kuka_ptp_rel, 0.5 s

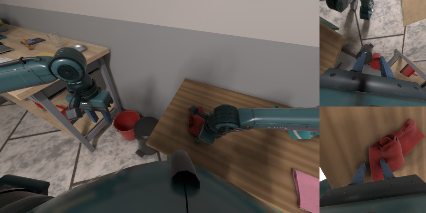R joints 85 43 -109 123 -123 67 19, 400 -124 823, 28 9 -96, 91 -36 23, 42. L joints 87 69 -83 132 92 -94 65, 332 253 948, 0 0 -100, -3 100 0, 40. Torso joints 367. Base. Camera 108 12 1294, 67 10 -73, 15 -99 0

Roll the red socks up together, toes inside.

R: PTP_REL {A1 -0.46, A2 -0.12, A3 -0.07, A4 -0.83, A5 -0.22, A6 -0.39, A7 -0.20}
R: GRIP(1.9)
L: PTP_REL {A1 0.01, A2 -0.10, A3 0.00, A4 -0.17, A5 0.04, A6 -0.04, A7 -0.06}
